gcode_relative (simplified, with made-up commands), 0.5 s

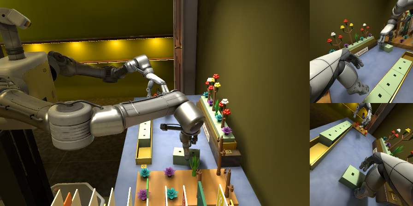R 742 -209 47, 0 0 -100, 20 98 0, 67, tips 12 9 134, 25 92 135, 7 92 135, -11 43 71. L 630 141 112, -9 -41 -91, -92 39 -9, 62, tips 12 -12 134, 25 -89 136, 7 -90 135, -11 -44 71. Base. Camera 640 -918 586, -2 91 -42, 100 0 -5

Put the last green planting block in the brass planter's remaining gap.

T1 G91 G1 X0.5 Y-0.2 Z-9.8 A0.0 B0.0 C0.0 S65.0
T1 M100 (index) 0.0 -2.1 0.0
T1 M100 (middle) 0.0 -1.6 0.0
T2 G91 G1 X0.0 Y0.0 Z0.0 A0.0 B0.0 C0.0 S61.9
